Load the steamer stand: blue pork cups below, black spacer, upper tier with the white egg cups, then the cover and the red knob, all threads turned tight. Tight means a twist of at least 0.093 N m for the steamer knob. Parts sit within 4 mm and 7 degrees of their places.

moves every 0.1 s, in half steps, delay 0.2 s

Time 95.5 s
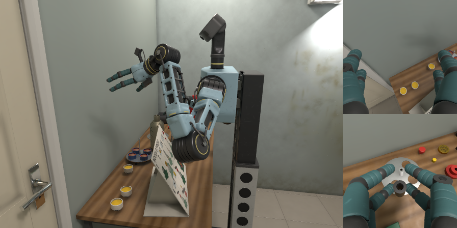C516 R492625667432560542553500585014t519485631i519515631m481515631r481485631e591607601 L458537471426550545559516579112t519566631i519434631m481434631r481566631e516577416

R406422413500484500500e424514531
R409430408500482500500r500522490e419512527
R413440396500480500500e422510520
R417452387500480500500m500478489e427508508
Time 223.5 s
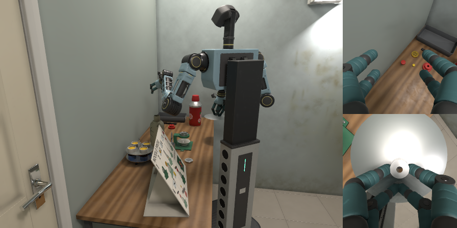C516 R587620657492599511583500556020t519481630i519518631m481502631r481493631e661588626 L475579679465557574590500543067t519542631i519458631m481458631r481542631e502584572

B501499521
B502499528
B502498535
B503498542
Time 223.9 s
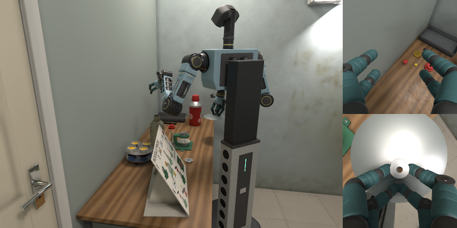C516 R585620657491599511580500560020t519481630i519518631m481502631r481493631e659588630 L472579674462557572588500547067t519542631i519458631m481458631r481542631e504584567

B503497548
B503497554
B503497560
B504497566
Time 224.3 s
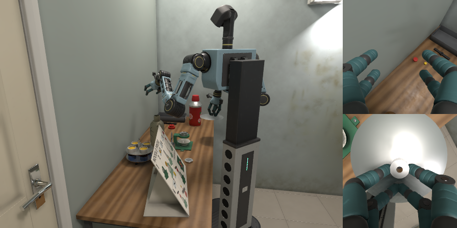C516 R578620657490599510572500569020t519481630i519518631m481502631r481493631e655588641 L464579660453557567582500557067t519542631i519458631m481458631r481542631e509584558

B505497571
B505496575
B505496578
B505496581
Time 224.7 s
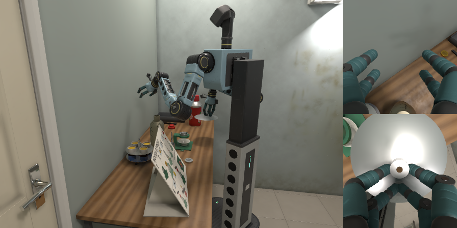C516 R567620655488599508558500582020t519481630i519518631m481502631r481493631e645588654 L454579636441557557570500572067t519542631i519458631m481458631r481542631e518584544

B505496585
B505496587
B505496589
B506496589
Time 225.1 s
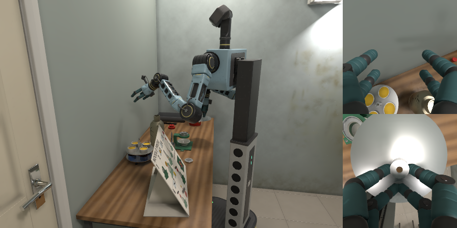C516 R554620650487599505537500593020t519481630i519518631m481502631r481493631e630588667 L449579606430557542551500586067t519542631i519458631m481458631r481542631e533584530

B506496590
B506496590
B505496589
B505495588
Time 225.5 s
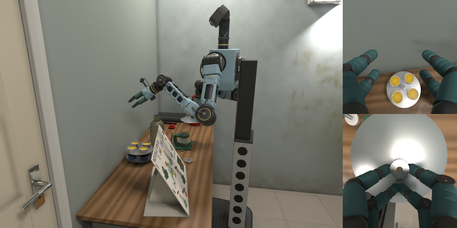C516 R542620641486599502512500599020t519481630i519518631m481502631r481493631e611588677 L451579572421557523528500596067t519542631i519458631m481458631r481542631e552584520

B505496585
B506496583
B505496580
B505496576
